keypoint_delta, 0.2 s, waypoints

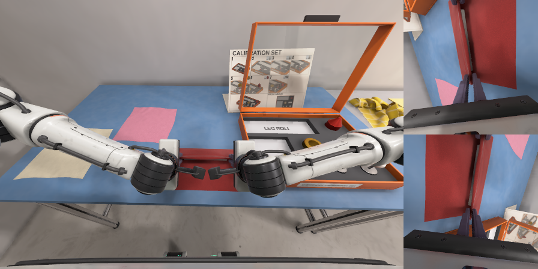R 115 435 270, 1 79 62, 1 -62 79, 7. L -87 435 274, 1 79 62, -2 62 -79, 13. Base. Head 0 48. Camera 471, 0 74 67, 100 0 0

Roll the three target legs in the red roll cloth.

R500500498500512485500488515 L500500498500508488501491510 B500500500
